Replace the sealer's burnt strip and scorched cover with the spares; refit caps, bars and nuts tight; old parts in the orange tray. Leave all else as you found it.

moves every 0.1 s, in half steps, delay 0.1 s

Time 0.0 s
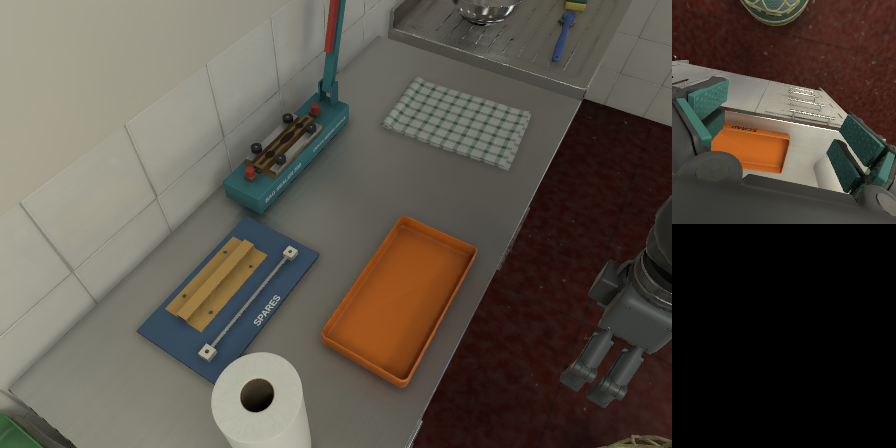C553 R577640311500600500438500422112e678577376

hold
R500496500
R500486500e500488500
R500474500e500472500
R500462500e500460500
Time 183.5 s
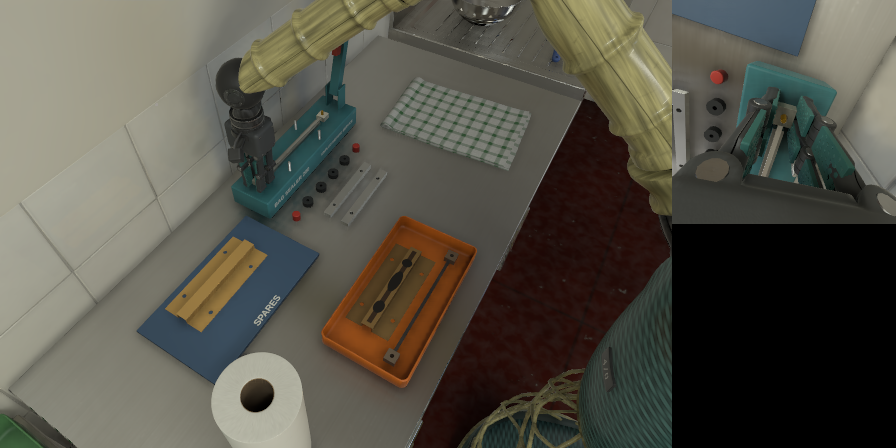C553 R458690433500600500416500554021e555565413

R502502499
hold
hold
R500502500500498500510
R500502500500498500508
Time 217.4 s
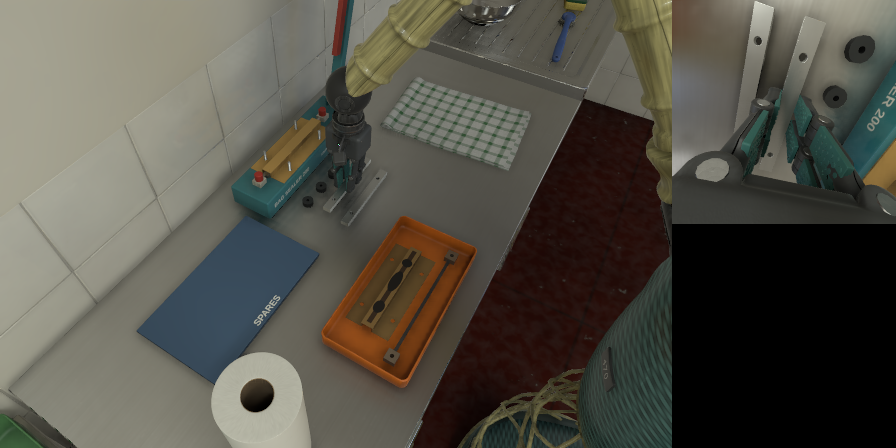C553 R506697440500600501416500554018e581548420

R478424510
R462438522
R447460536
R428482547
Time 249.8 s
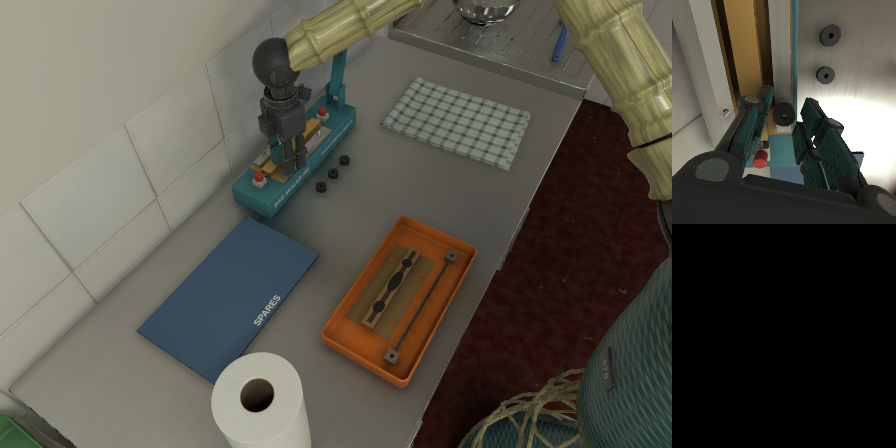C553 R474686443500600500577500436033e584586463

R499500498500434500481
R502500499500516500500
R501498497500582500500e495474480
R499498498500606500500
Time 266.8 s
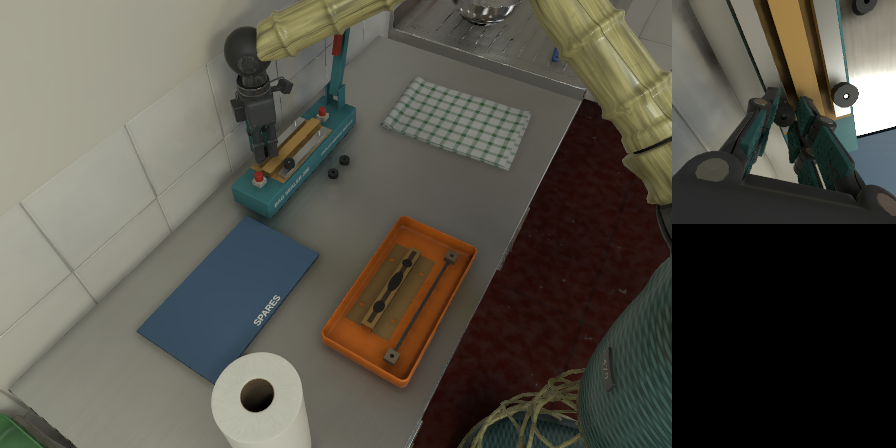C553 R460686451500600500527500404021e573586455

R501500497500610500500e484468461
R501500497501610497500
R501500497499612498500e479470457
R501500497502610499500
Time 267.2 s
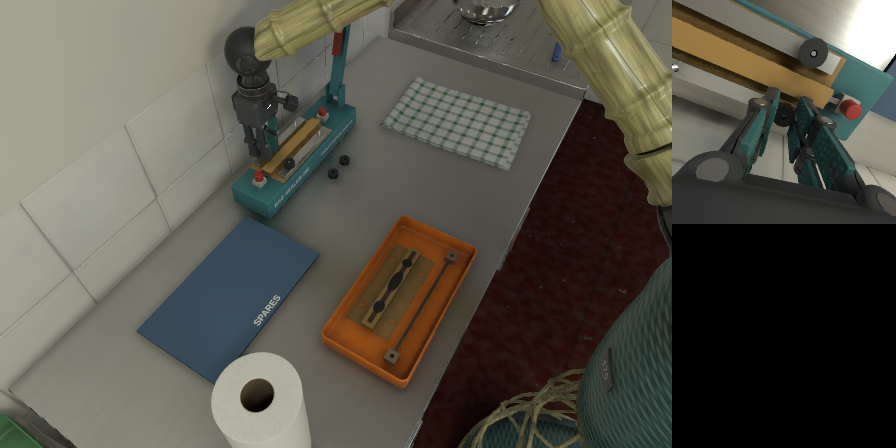C553 R460686451500600500447500415021e569578446

R501500497502612499500e477470449
R501500497502612499500
R501500497501612497500
R501500497501610497500e473478442
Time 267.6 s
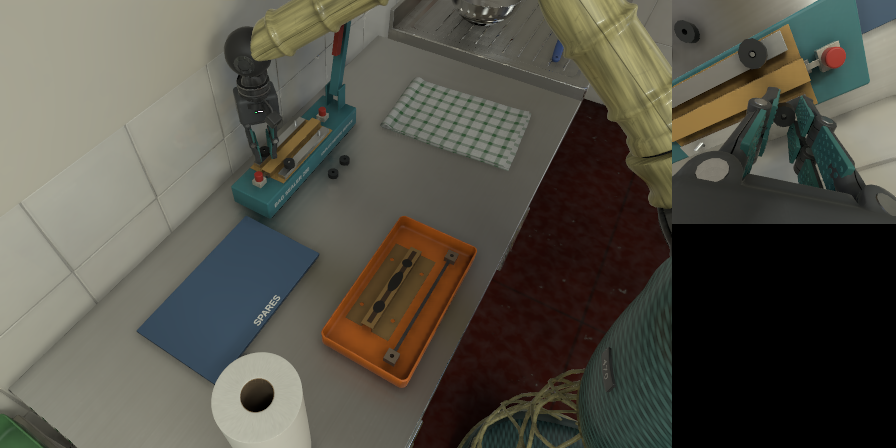C553 R460686451499600500402499483021e565572436

R501500497502610499500
R501500497502610499500
R501500497501612497500e468486433
R501500497502606499500
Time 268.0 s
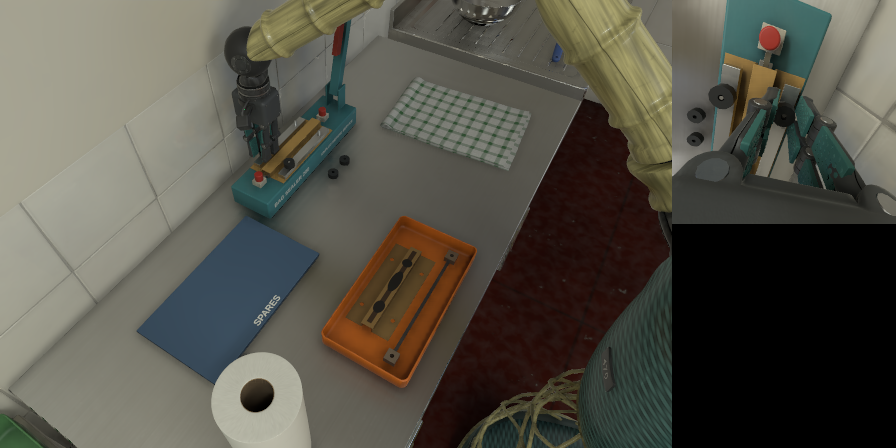C553 R460686451499600500421500561021e559567422

R501500497502570499500
hold
hold
hold
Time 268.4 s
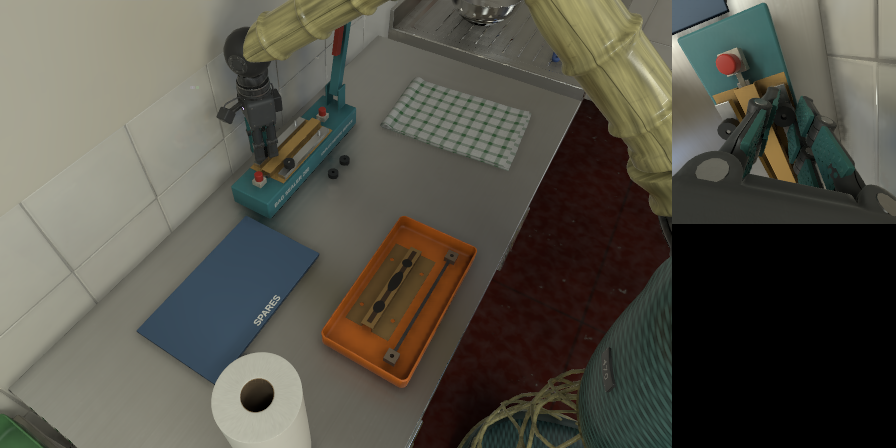C553 R460686451500600500462500593021e555565413

R501500497500450500512
R501500497500400500500e528510564
R502500499499380498500
R502500503499380498500
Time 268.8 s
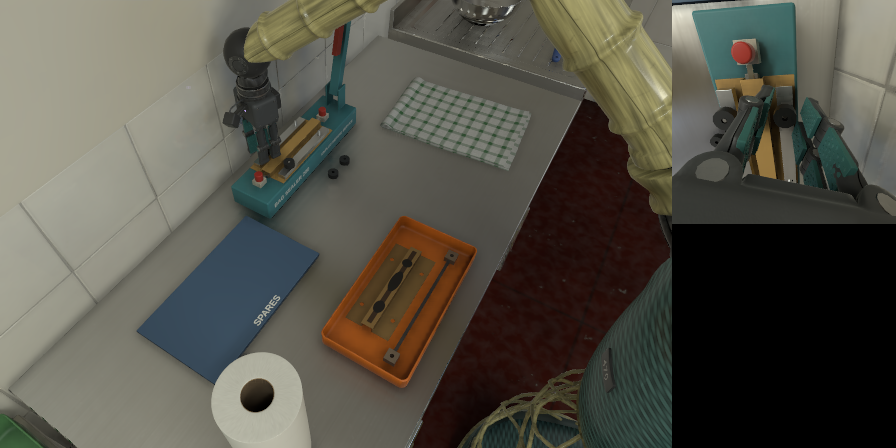C553 R460686451500600500432500573034e558566419

R500500500498382501500e532524571
R499498498498380501500
R500498500498380501500e528532567
R500498500498382501500
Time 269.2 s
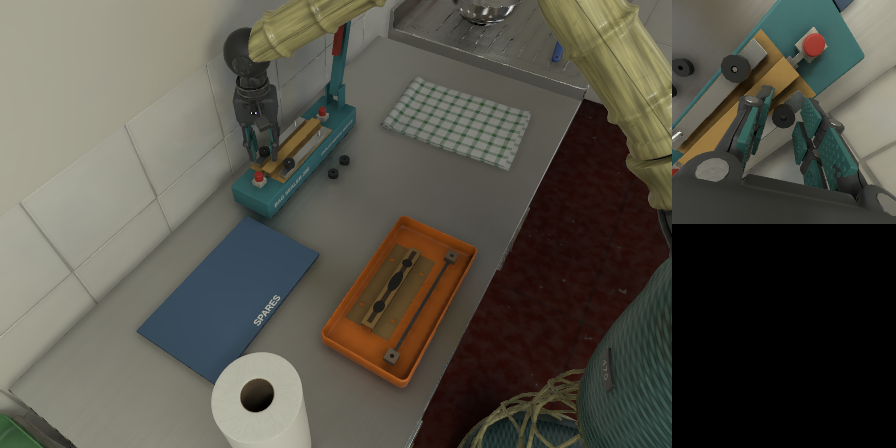C553 R461686451500600500402500481033e565573437

R500500500500384500500e524534558
R501500497500386500500
R501500497500386500500
R499498498498386501500e517536545
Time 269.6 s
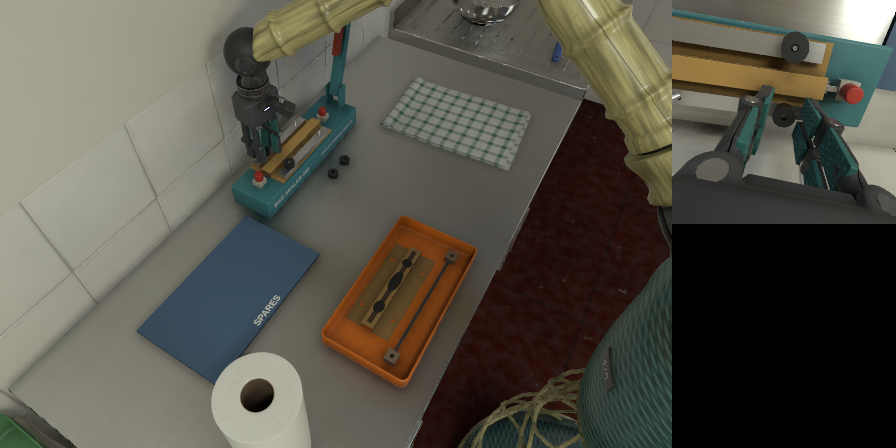C553 R460686451500600500451500413033e570580448

R500500500498386501500
R501500502500388500500e513538539
R502500499500390500500
R501500497500390500500
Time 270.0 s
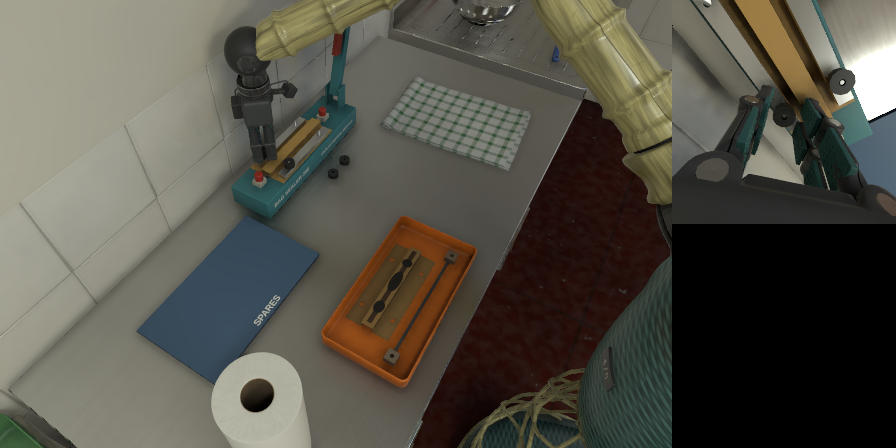C553 R460686452500600500524500403033e573586455

R499498498500392500500e510534529
R501500497500392500500
R500502500498426501481
R501500497500508500500
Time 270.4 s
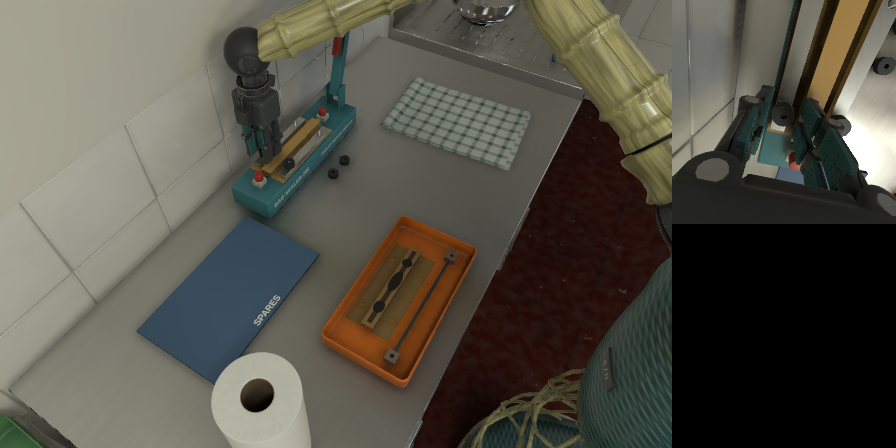C553 R460686451500600500587500451033e575593461

R501498497500578500500e493480483
R500496496500606500500
R501496497500610500500e489470474
R499496498500610500500
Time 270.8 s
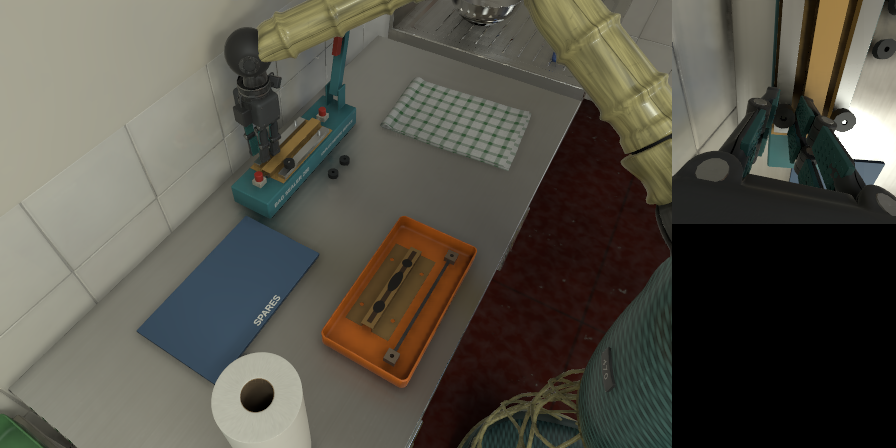C553 R461686451500600500564500423022e574590459

R499496498502610499500e488468468
R499496498502610499500
R499496498502612499500
R499496498502612499500e484464456
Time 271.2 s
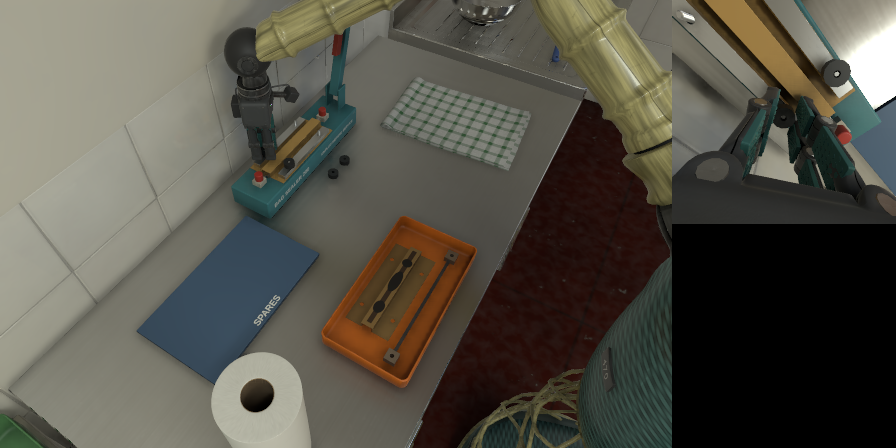C553 R461686451500600499487499401022e571583452

R499496498502614499500
R499496498502614499500
R500496500502616499500e477464444
R500496500503618498500e476468442
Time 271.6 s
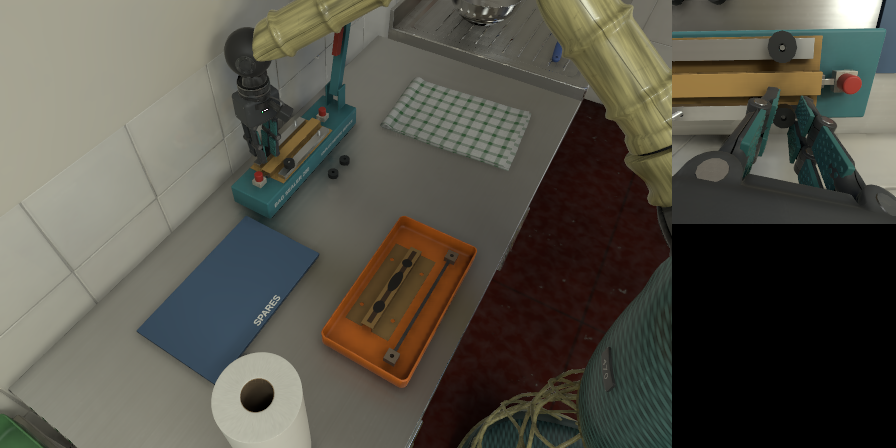C553 R460686451500600499417499445022e567576442

R500496500503618498500
R500496500502618499500
R502496499502618499500e470476432
R502496499502620496500
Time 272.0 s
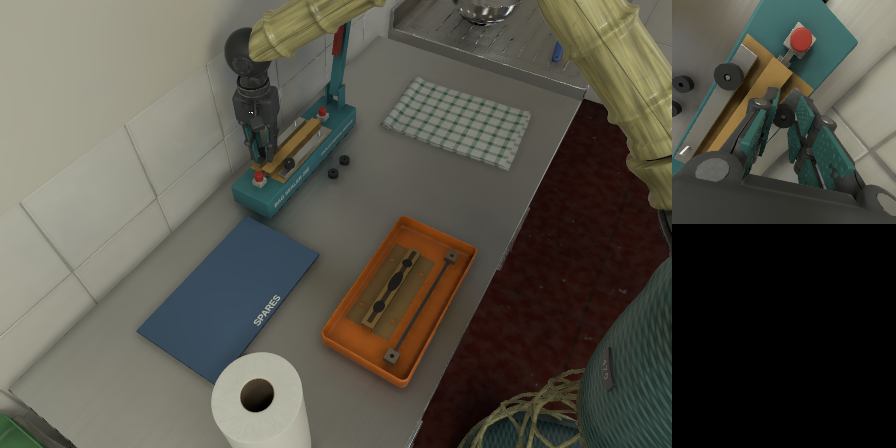C553 R460686451499600499405499530022e562569429

R502496499502620496500e467484427
R501496497502594499500
R502496499502544499500
hold
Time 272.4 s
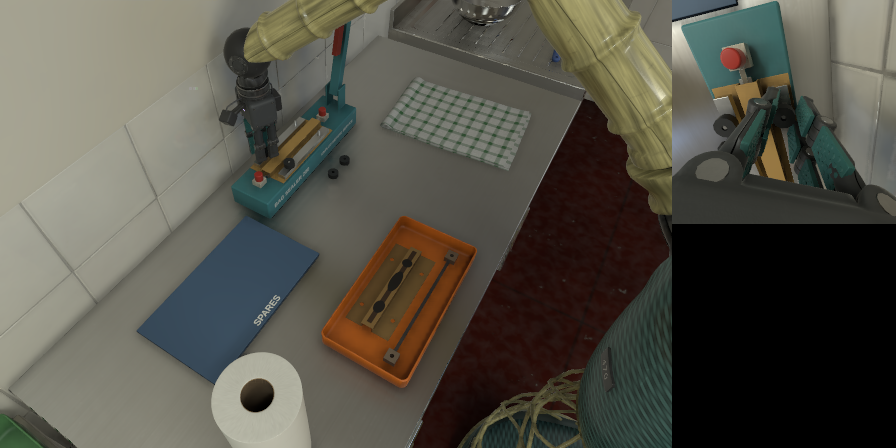C553 R460686451499600500461500592022e556566415

hold
R502496499500450500511
R502496499500400500500e527510558
R502496499500382500500
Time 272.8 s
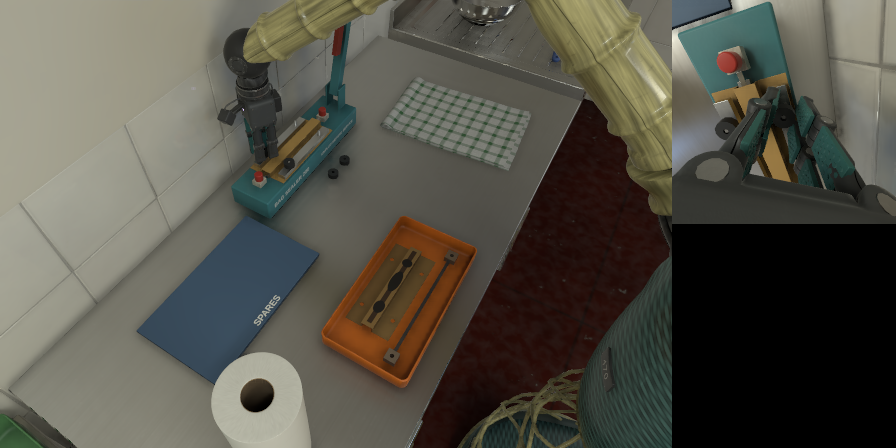C553 R460686451500600500449500586024e556566417

R500500500500380500500e530522571
R499502498500380500500
R502500499500382500500e528528567
R502498499500382500500
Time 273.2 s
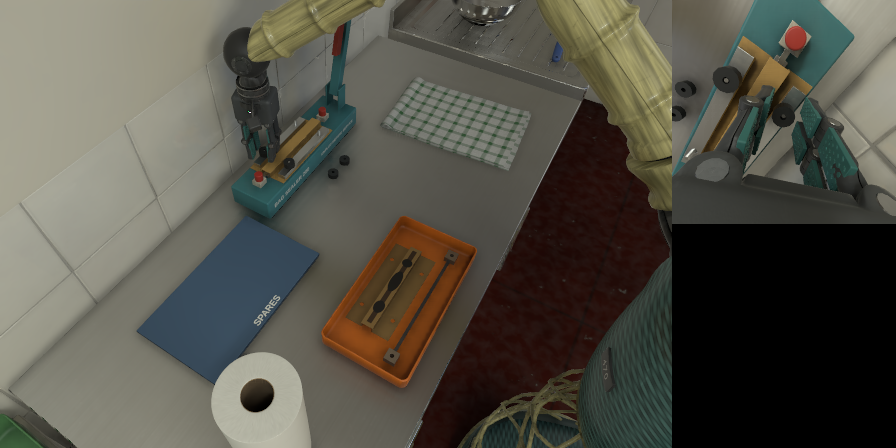C553 R460686451500600500400500503033e564571435

R500500500498380501500
R499500498497384499500e522538557
R501500497499386498500
R500500500500386500500e518536547
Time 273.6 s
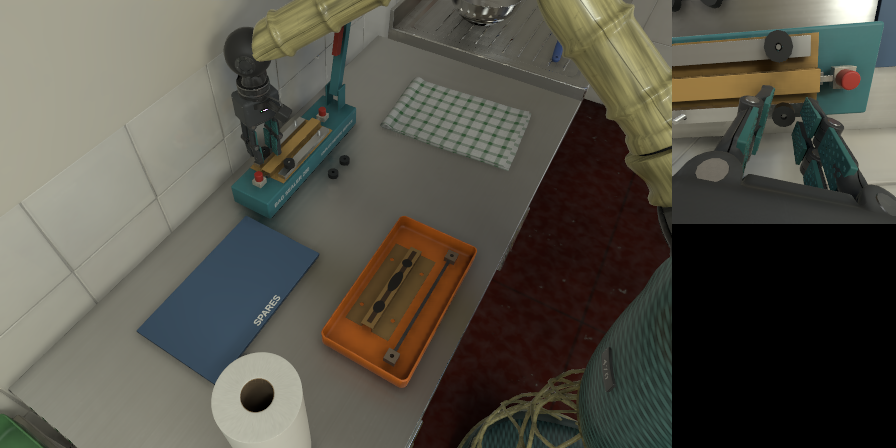C553 R460686451500600500434500425033e569579447

R499498498498386501500
R502500499498388501500e517536541
R502500499500392500500
R499500498500392500500e512534532
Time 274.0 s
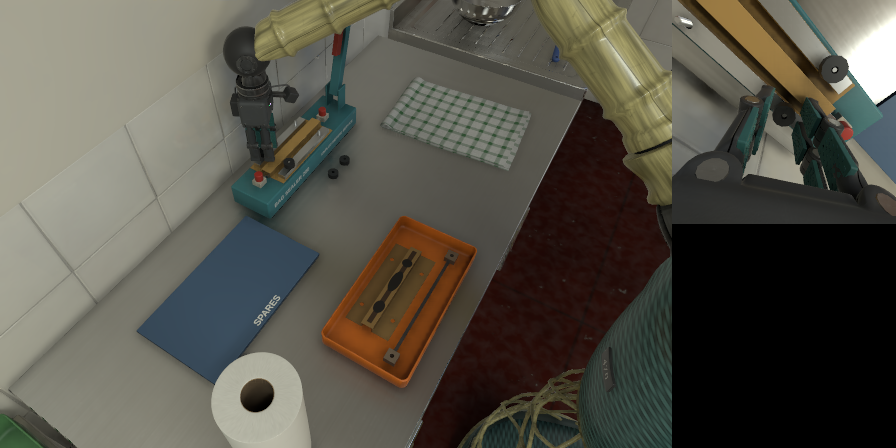C553 R460686451500600500512500401033e572586455

R499498498500390500500
R500500500498392501500
R501500497498392501500e509534527
R501500497500420500481
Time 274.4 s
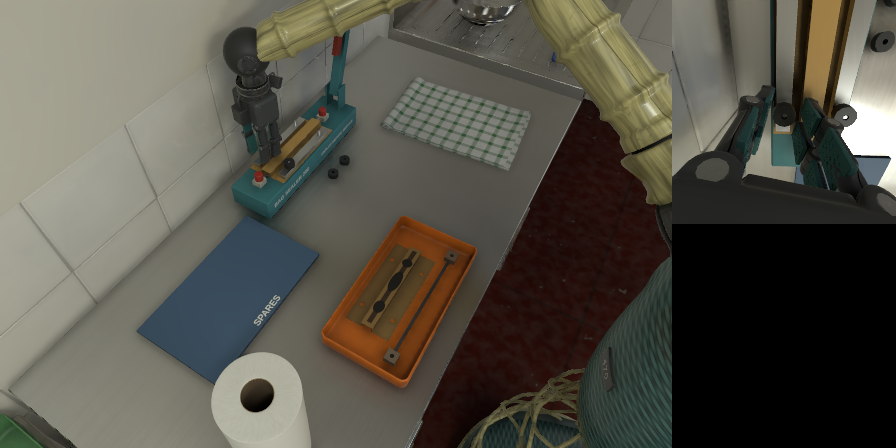C553 R460686451500600500575500433033e574591460

R502500499500500500500
R499498498500574500500e496480486
R501498497500606500500
R501498497502608499500e491468473
